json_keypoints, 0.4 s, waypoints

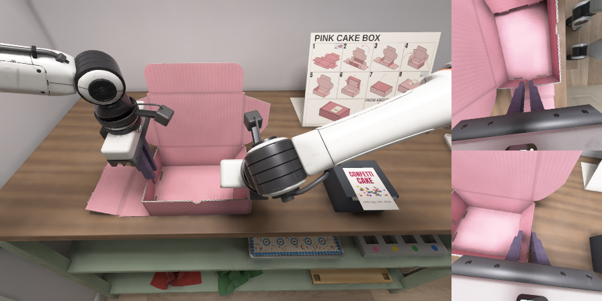R 458 -48 926, 55 5 -83, 4 -100 -3, 22. L 472 186 938, 12 0 -99, -99 -2 -12, 13. Base. Head 0 46. Camera 150 0 1340, 70 0 -72, 0 -100 0
{"right": {"points": [391.8, -53.7, 1025.6, 457.1, -26.7, 926.4, 459.0, -69.0, 925.1]}, "left": {"points": [457.5, 186.3, 1056.8, 455.8, 185.9, 935.7, 488.3, 186.4, 939.7]}, "base": [0.0, 0.0, 0.000], "head": [0.000, 0.801]}

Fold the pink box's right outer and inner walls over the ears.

{"right": {"points": [392.7, -58.1, 1022.6, 457.4, -40.2, 921.8, 458.2, -72.8, 921.9]}, "left": {"points": [457.6, 186.4, 1055.3, 455.6, 185.9, 934.2, 488.2, 186.4, 938.1]}, "base": [-0.1, 0.0, 0.000]}
